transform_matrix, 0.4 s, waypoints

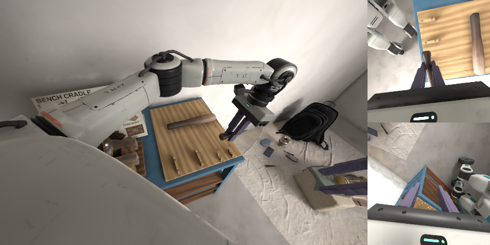R 477 -277 175, 2 26 -96, -100 7 0, 56. L 486 35 182, -22 17 -96, 66 75 -1, 18. Base. Head 31 47. Camera 138 41 582, 58 35 -74, 52 -86 0
right matrix: -0.069 -0.997 0.022 0.477 -0.962 0.073 0.262 -0.277 -0.263 -0.003 -0.965 0.175; gripper: 0.056
left matrix: -0.723 0.656 -0.217 0.486 0.634 0.755 0.170 0.035 0.276 -0.014 -0.961 0.182; gripper: 0.018
base: 0.000 0.000 0.000
head: 0.544 0.828

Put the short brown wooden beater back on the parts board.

right matrix: -0.069 -0.997 0.022 0.477 -0.962 0.073 0.263 -0.277 -0.264 -0.003 -0.964 0.175
left matrix: -0.716 0.663 -0.218 0.492 0.640 0.749 0.173 0.025 0.278 -0.015 -0.960 0.077; gripper: 0.000
